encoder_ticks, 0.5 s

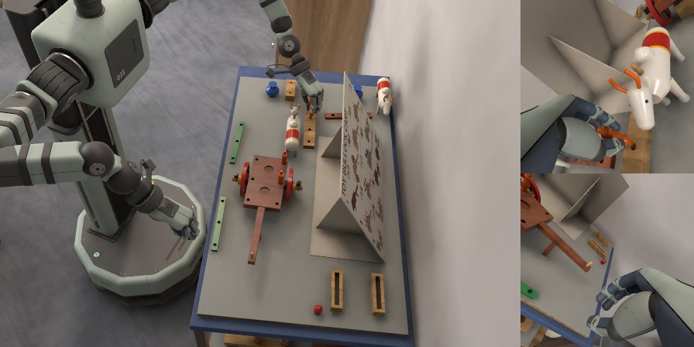R joints 149 77 33 124 51 16 -55, 469 -333 184, 8 0 -100, 99 8 8, 18, tips 13 24 105, 19 55 106, 5 54 106, -9 33 55. L joints 120 33 -2 97 -27 8 -58, 563 278 67, 18 -9 -98, -87 45 -20, 8, tips 13 -29 105, 20 -49 106, 6 -50 106, -8 -34 51. Torso joints 736. Base. Camera 859 -834 1171, -24 58 -78, 92 40 2
3744,2921,2427,3464,2633,2225,1427,18,13,24,105,19,55,106,5,54,106,-9,33,55,3416,2421,2031,3156,1745,2140,1389,8,13,-29,105,20,-49,106,6,-50,106,-8,-34,51,736,0,0,2048

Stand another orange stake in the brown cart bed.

3743,2921,2426,3464,2632,2226,1426,18,13,24,105,19,55,106,4,53,106,-9,33,56,3598,2366,2024,3239,1817,2079,1462,0,13,-37,103,19,-46,105,5,-47,105,-8,-35,51,736,0,0,2048
